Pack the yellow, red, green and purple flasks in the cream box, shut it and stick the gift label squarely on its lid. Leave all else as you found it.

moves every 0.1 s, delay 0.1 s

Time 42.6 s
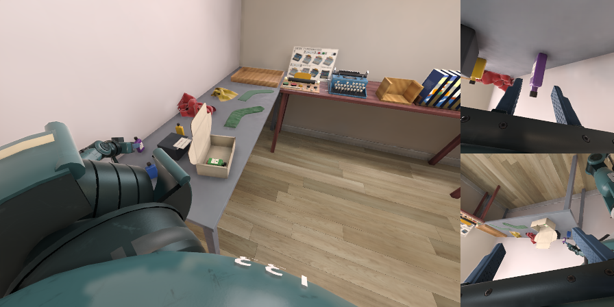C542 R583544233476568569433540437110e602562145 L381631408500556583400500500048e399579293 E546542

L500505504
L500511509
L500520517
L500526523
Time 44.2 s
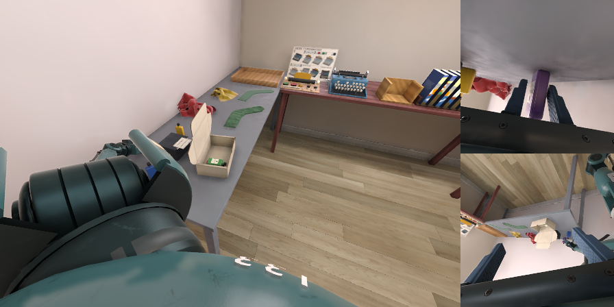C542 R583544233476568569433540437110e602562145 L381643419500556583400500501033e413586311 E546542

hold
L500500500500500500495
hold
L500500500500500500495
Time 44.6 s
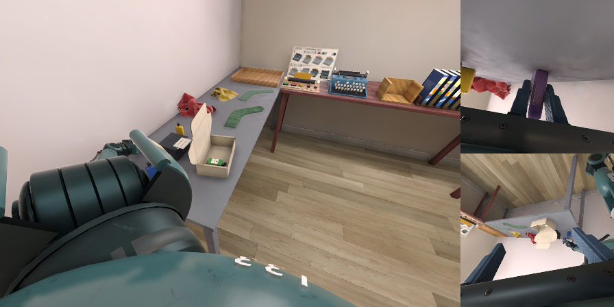C542 R583544233476568569433540437110e602562145 L381643420500556583400500500023e413586311 E546542

hold
L500500500500500500495
hold
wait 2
R498500505502499504460 L500492500500500500504
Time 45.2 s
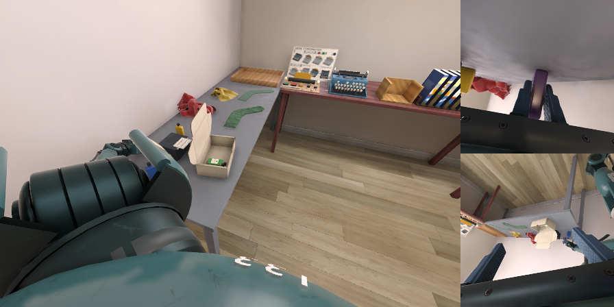C542 R583544233476568569433540437110e602562145 L381643420500556583400500500019e413586311 E546542

R496501511504497509460 L500481500
R492502520508495517460 L506466500501502499500
R489502528511494523500 L514455499503504497500
R489501533512494527500 L527453498505508494500
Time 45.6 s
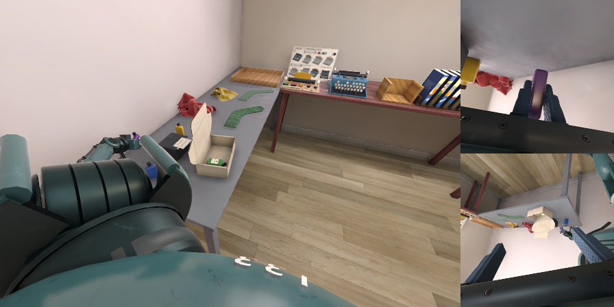C542 R581545239461557572430533436105e602566146 L383633419502555583400501501019e408583307 E546542

R490501535513494528460 L538456498506511492500
R492501536514495528460 L543459497508512491500
R495501537514497529460 L545458497508513490500
R499502537513500529460 L545459496508513490500
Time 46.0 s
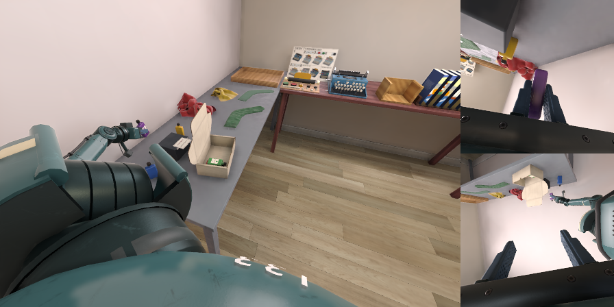C542 R577545254439522576425515435069e601580156 L398615418520546586402511517019e402580298 E546542

R503503537513503529466 L545459496508513491500
R509505538512506529500 L545461495508513494500
R514506539511509528500 L546461495507514497500
R519510539510512527500 L547464495506514501500
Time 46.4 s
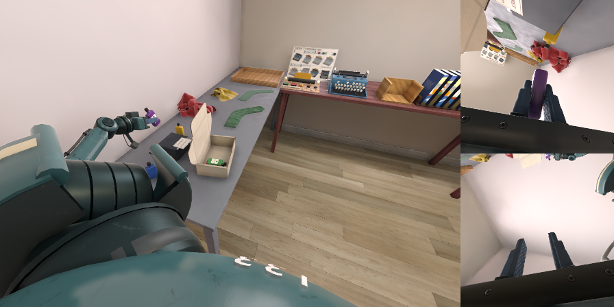C542 R580546269442481579420494440033e591599168 L417598416541534585409519536019e401582295 E546542

R523514540508515527500 L547465494506514505500
R527519540506518526500 L549467493506515508500
R530523540504521524500 L549470493505515511500e496487511
R533527538502523521500 L549472493505515515500e496482515
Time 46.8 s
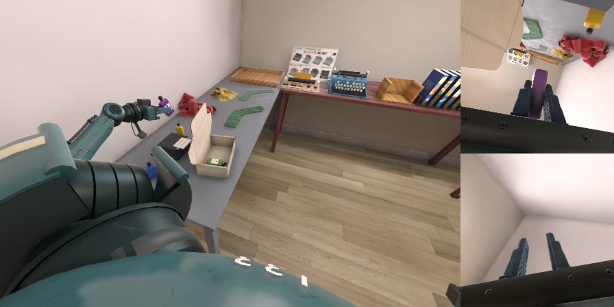C542 R591553286474455585415468457031e575611181 L437584413555531577417508556019e400578296 E546542

R536529536500525519500 L549473492505515519500e495476518
R538532533497527518500 L550474492506515522500e496471521
R540534531495528516500 L550478492505515525500e499469525
R542535527492528513500 L548481492504515527500
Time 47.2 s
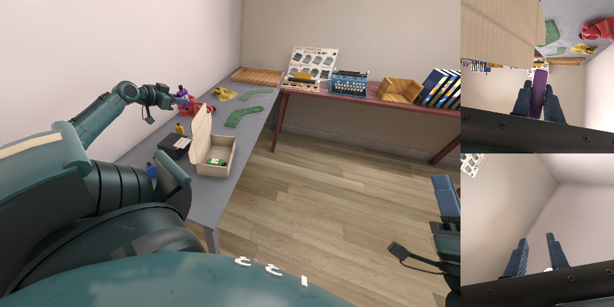C542 R607566300519454587418444489031e560617193 L458573410560542568433481572019e398569304 E546542

R543534522489528511500e521494510 L545485492504515528500
R545533515486528509500 L541491493502514528500
R546535509483527508500 L537497493500512529500
R544535506479525507500 L532506494498511530500
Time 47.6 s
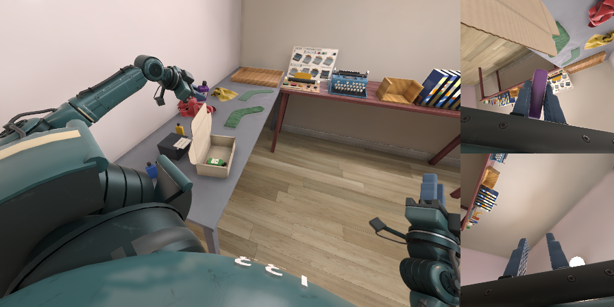C542 R624580308558473577431434529031e564615199 L476568407552563558462456582019e401555317 E546542

R540534505476521508500 L527513494496510530500
R536532504473516509500 L520521495494508530500
R531531503471512510500 L515527495492506530500
R524528503470507510500 L508536496490504530500
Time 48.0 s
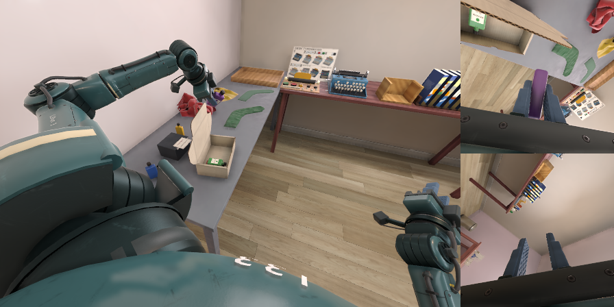C542 R640594310578506562452444567031e577609206 L486575404526584547495452588019e412542331 E546542

R518524502470503510500 L502543497488502529500
R513519502470498511500 L497549497487501529500e545484525
R507515502471494512500 L495551497487500529500e551488524
R501510502472490512500 L493551498487499529500e556497522
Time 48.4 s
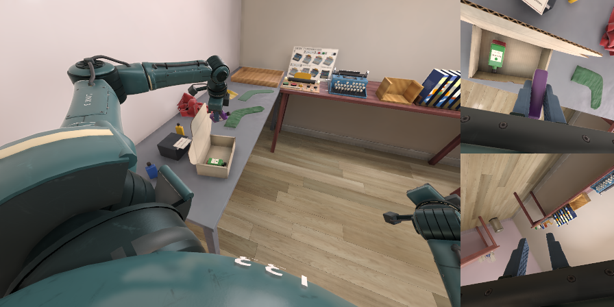C542 R647604311576543550460471587031e587601214 L486593403488594531515471594019e429534342 E546542

R495505502473486513500 L493553497487498528500e562508520
R490499503476482513500 L493552498488498525500e558520514
R486495502478480512500 L494549498490499520500e551529510
R484492501481478512500 L494538498494499512500
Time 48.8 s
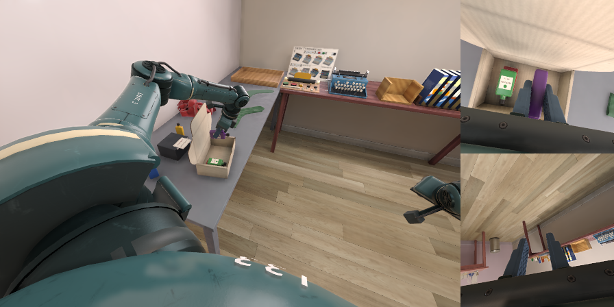C542 R644605313555572543444493583031e595590221 L483615402452586514519495598019e454537350 E546542

R482490501483479511500 L496524500498500505500
R486491500487483509500 L498511501
R490494501492489506500
R496498500496495503500
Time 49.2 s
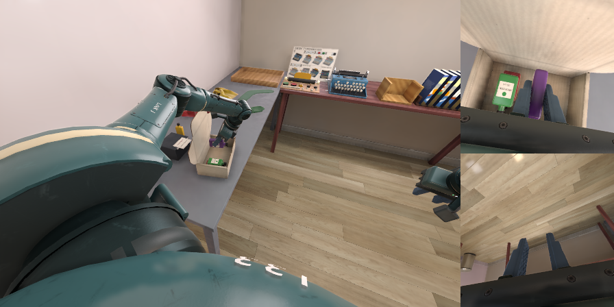C542 R638601313532587537424500565031e600581226 L482624402445583510519500598019e463544351 E546542

R498499500499498501500 L500499500
hold
hold
L498505500
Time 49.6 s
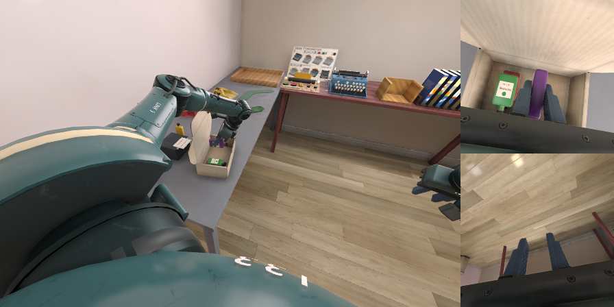C542 R637601313529588537422500562031e600579227 L482624402445583511519500598019e463544351 E546542

L495513501
L492525501
L492534502500499500500
L494537501
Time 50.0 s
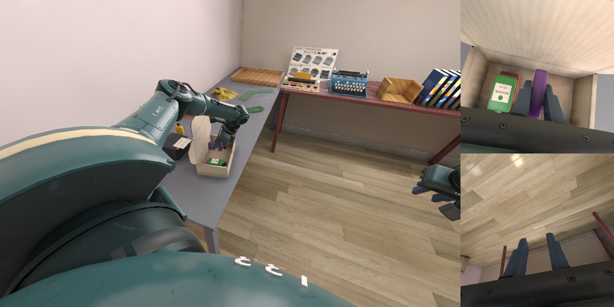C542 R637601313529588537422500562031e600579227 L479631402445583510519500598019e463547351 E546542

L497533500
L500523500
L501514500
hold
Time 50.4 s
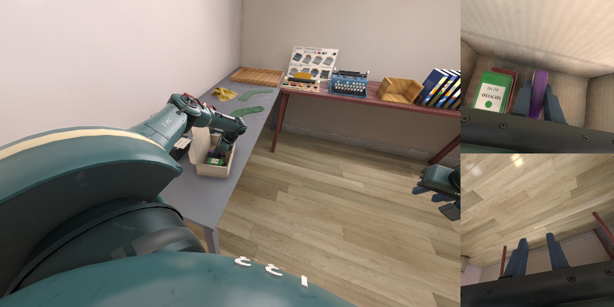C542 R637601313529588537422500562031e600579227 L478643403445583510518500598019e467556349 E546542

L500502500
R500501500
hold
L500500500
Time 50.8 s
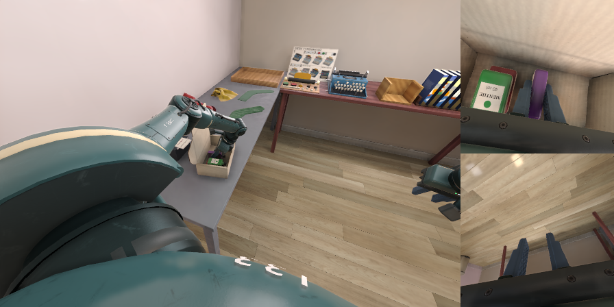C542 R637601313529588537422500563031e600579227 L478643403445583510518500598019e468557349 E546542

hold
hold
hold
L500501500500500500510
L500501500500500500507
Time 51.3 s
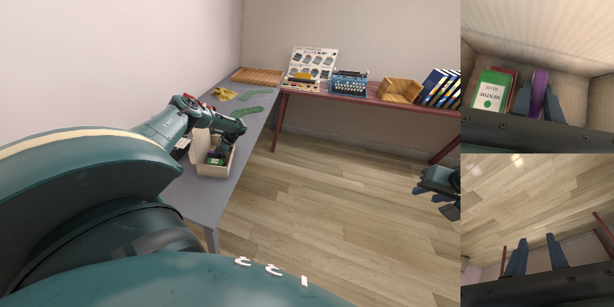C542 R637601313529588537422500563031e600579227 L478643403445583510518500598019e468557349 E546542

hold
hold
L500499500
L500493500
L500486500
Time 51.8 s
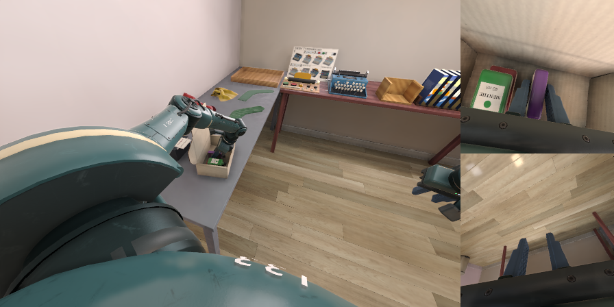C542 R637601313529588537422500563031e600579227 L478643403445583510518500598026e468557349 E546542

L499471500
L499457500500501500500
L503453498499509498500
L508458495499519496504e466469499
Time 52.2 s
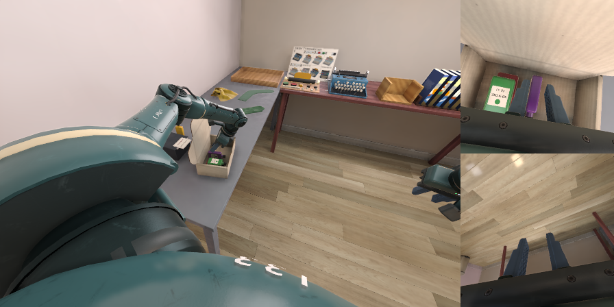C542 R637601313529588537422500562031e600579227 L478630403446583511520500598026e462550350 E546542

L511468492499527494500
L512479491498530494500
L513488490498531494500
L515491490498531493500
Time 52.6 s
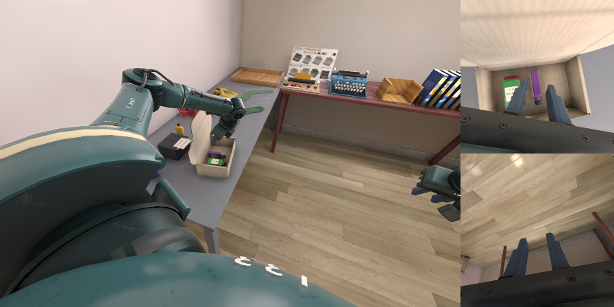C542 R637601313529588537422500562031e600580227 L483618399461588528556499583030e448540349 E546542

L515493489498531493500
L515494489498531493500
L515495487498531494500
L516494486498532495500
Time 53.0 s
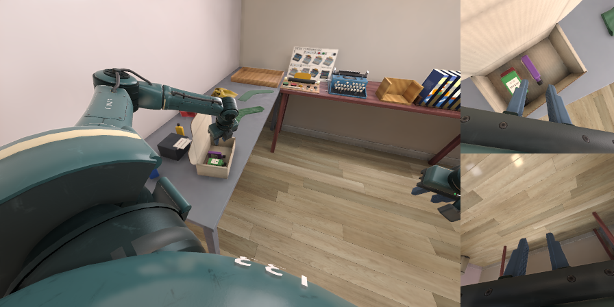C542 R637601313529588537422500562031e600580227 L489615395485591538586493550030e435539345 E546542

L516494485499532495500
L517494484499532496500
L518495482500532497500
L518495480500532497500
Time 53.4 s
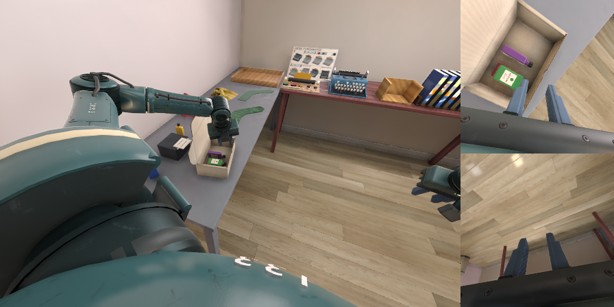C542 R637601313529588537422500562031e600580227 L496613388509592537599488506030e426540341 E546542

L518495479501531497500
L519495478502532498500
L520496476503532499500
L521496474503532500500
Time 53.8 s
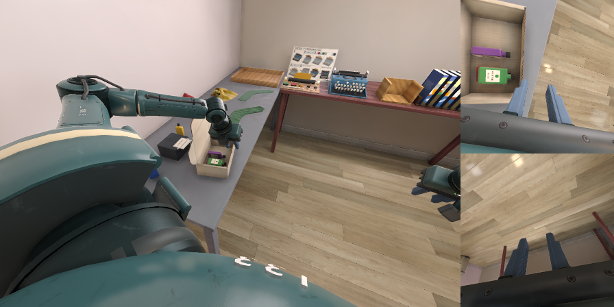C542 R637601313529588537422500563031e600580227 L504611379528591530591485461030e421541338 E546542

L520496474504532500500
L520495474504532499500
L520495474504532498500
L520495475504532497500
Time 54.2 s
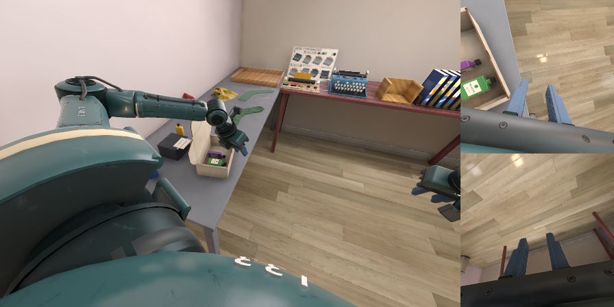C542 R637601313529588537422500563031e600580227 L513609368541589519564487424030e420542337 E546542

Re501500500 L519495475504532496500e503496502
L518494475503532495500
L517493476503532494500
L516494476503532494500
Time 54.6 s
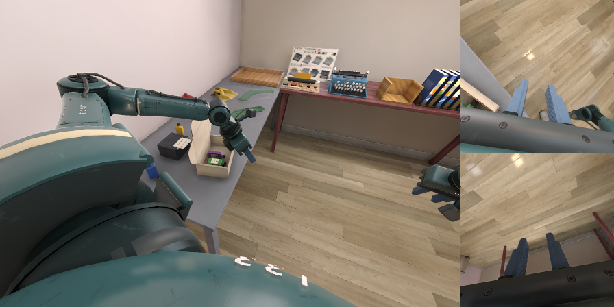C542 R637601313529588537422500563031e600579227 L521606357552586502522489403030e422540338 E546542

L516493476503531493500
L515493476502531492500
L514493477501532492500
L513493478501532491500
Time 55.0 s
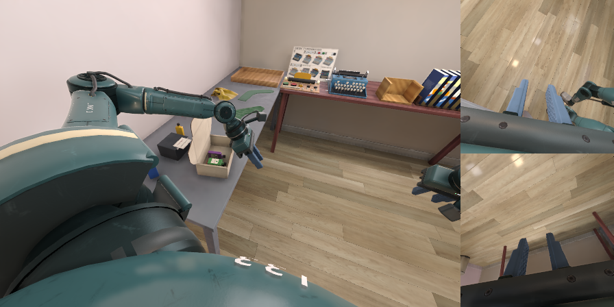C542 R637601313529588537422500563031e600579227 L527603347556580480477492403030e425540340 E546542

L513493478501531491500e519499509
L511493479501529491500e519498509
L509494483500523493500
L506496489500516495500
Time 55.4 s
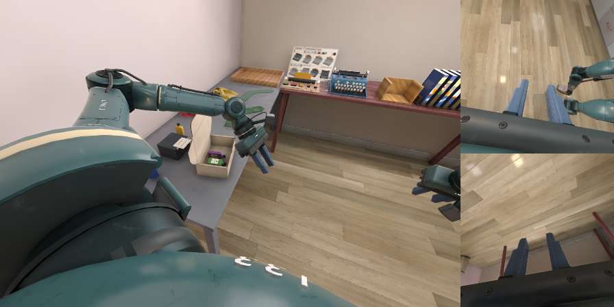C542 R637601313529588537422500563031e600579227 L532600339552573457438498422030e432540344 E546542

L503498494500509498500
hold
hold
hold
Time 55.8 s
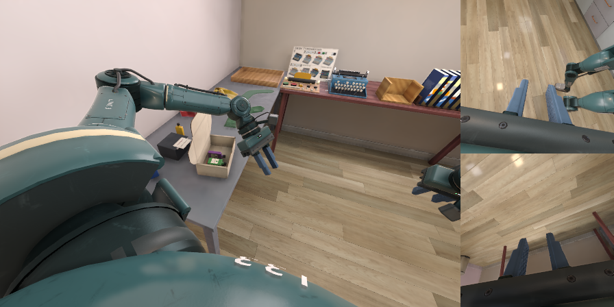C542 R637601313529588537422500562031e600579227 L533599336549572451429500429030e436540346 E546542

hold
B501498503
B503496507
B506494511
B508492514
B510490518
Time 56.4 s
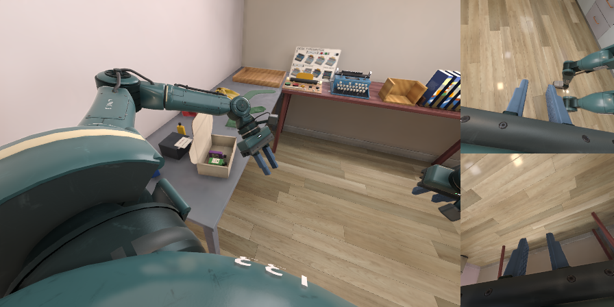C542 R637601313529588537422500563031e600579227 L533599336549572451429500429030e436540346 E546542

B512488523
B514486527
B516484530
B518482534
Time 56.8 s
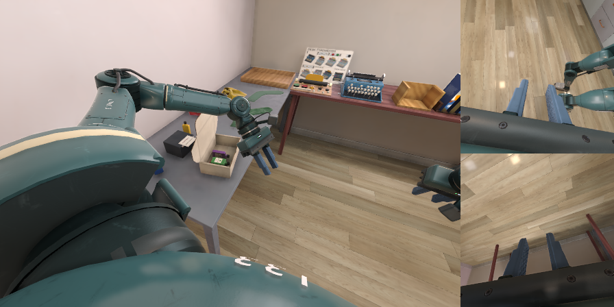C542 R637601313529588537422500563031e600579227 L533599336549572451429500429030e436540346 E546542

B520480538
B521479541
B523477544
B525475547
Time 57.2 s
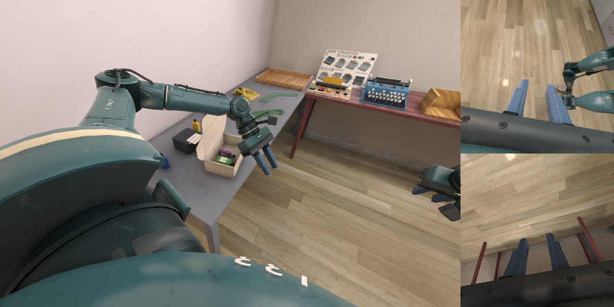C542 R637601313529588537422500563031e600579227 L533599336549572451429500429030e436540346 E546542

B527473551
B529472554
B530471557
B532470559
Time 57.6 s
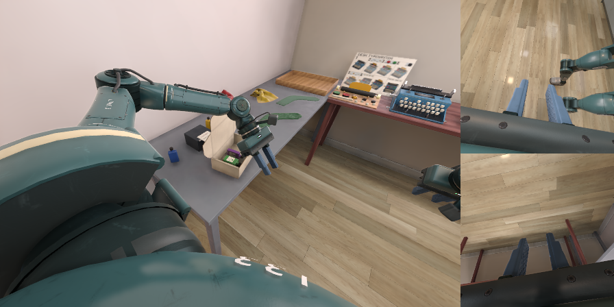C542 R637601313529588537422500563031e600579227 L533599336549572451429500429030e436540346 E546542

B533468562
B535467564
B536466566
B537465568
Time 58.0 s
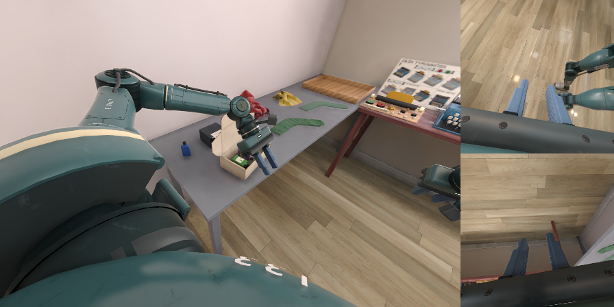C542 R637601313529588537422500563031e600579227 L533599336549572451429500429030e436540346 E546542

B538464570
B539463572
B540463573
B540462575
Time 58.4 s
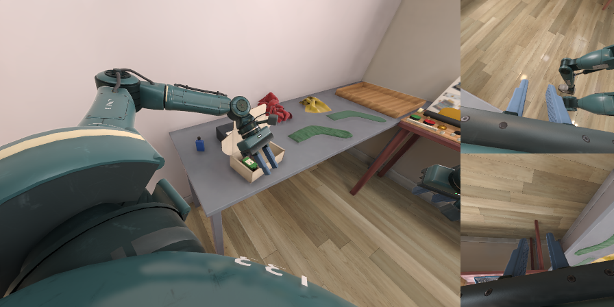C542 R637601313529588537422500563031e600579227 L533599336549572451429500429030e436540346 E546542

B541462575
B541461576
B542461576
B542461578
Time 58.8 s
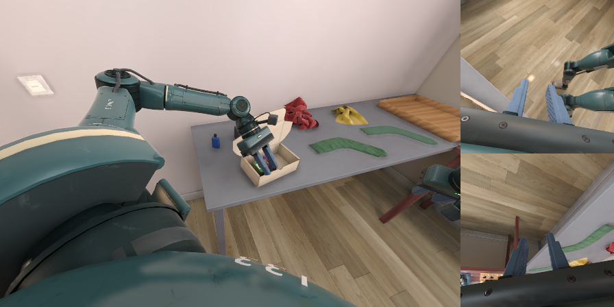C542 R637601313529588537422500563031e600579227 L533599336549572451429500429030e436540346 E546542

B542461578
B542461578
B542460577
B542461576
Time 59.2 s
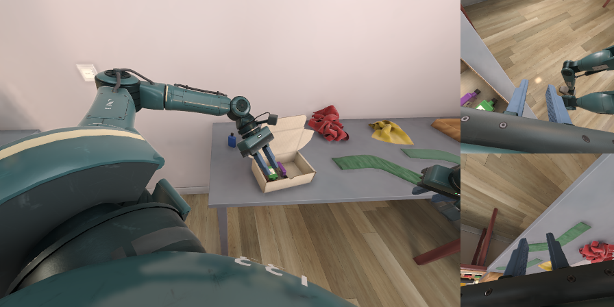C542 R637601313529588537422500563031e600579227 L533599336549572451429500429030e436540346 E546542

B541461576
B541462575
B541462574
B540463573
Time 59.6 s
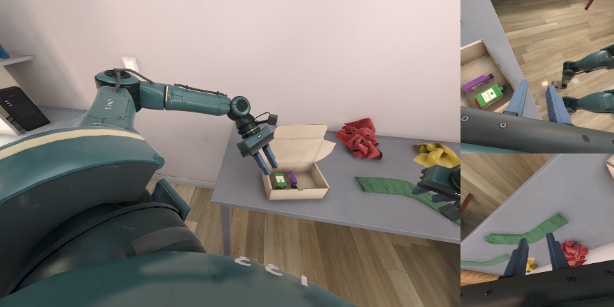C542 R637601313529588537422500563031e600579227 L533599336549572451429500429030e436540346 E546542

B538464572
B537464570
B537465568
B536466566
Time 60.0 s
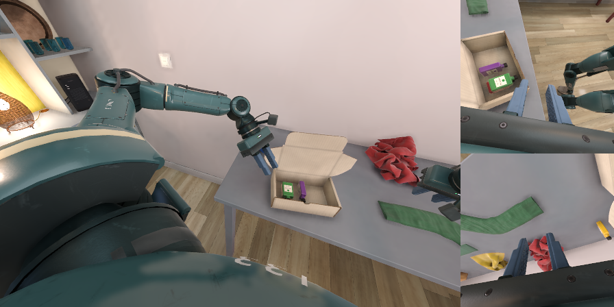C542 R637601313529588537422500563031e600579227 L533599336549572451429500429030e436540346 E546542

B534467563
B533468561
B531470559
B530472556
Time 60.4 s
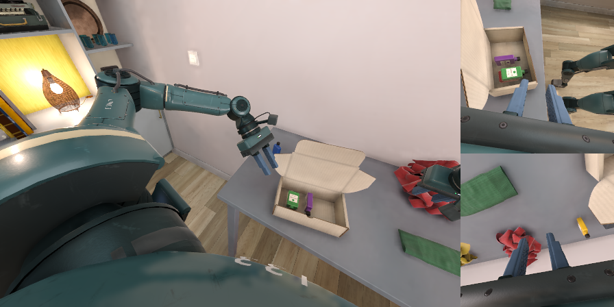C542 R637601313529588537422500563031e600579227 L533599336549572451429500429030e436540346 E546542

B528473553
B527474550
B525475547
B523477543
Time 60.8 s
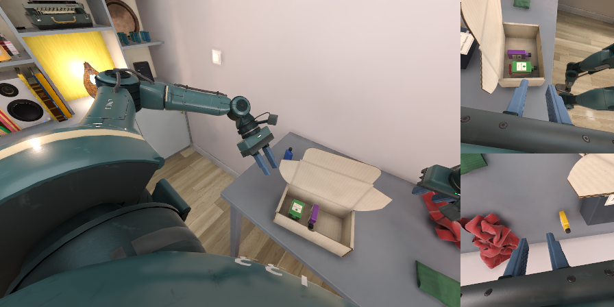C542 R637601313529588537422500563031e600579227 L533599336549572451429500429030e436540346 E546542

B521479540
B519480537
B517482533
B515484529
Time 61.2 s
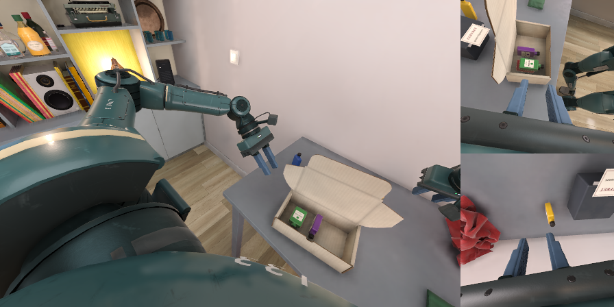C542 R637601313529588537422500563031e600579227 L533599336549572451429500429030e436540346 E546542

B514487526
B512489522
B509490518
B507492514
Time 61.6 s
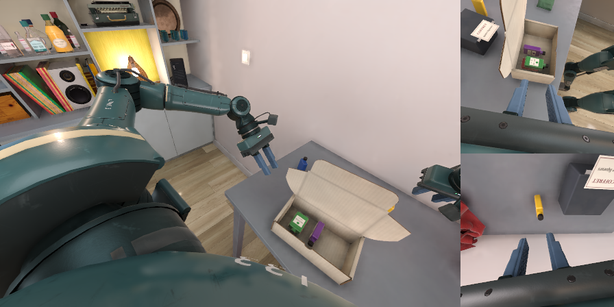C542 R637601313529588537422500563031e600579227 L533599336549572451429500429030e436540346 E546542

B505495510
B503497506
hold
hold
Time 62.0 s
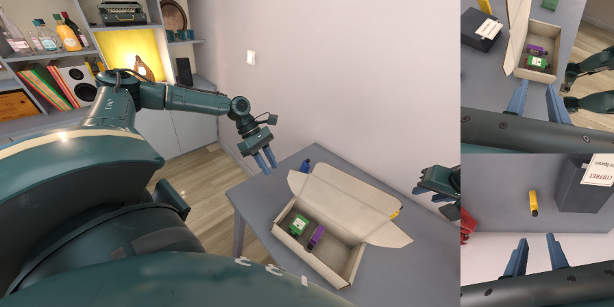C542 R637601313529588537422500562031e600579227 L533599336549572451429500429030e436540346 E546542

hold
hold
hold
R500503500 L500503500
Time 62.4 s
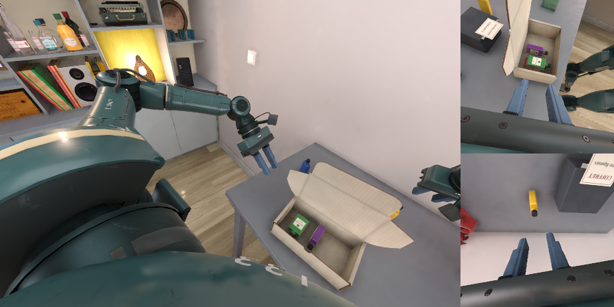C542 R637601313529588537422500562031e600579227 L533599336549572451429500429030e436540346 E546542

R500508500e500508500 L500508500e500508500
R500513500e500513500 L500512500e500513500
R500511500e500512500 L500511500e499512500
hold
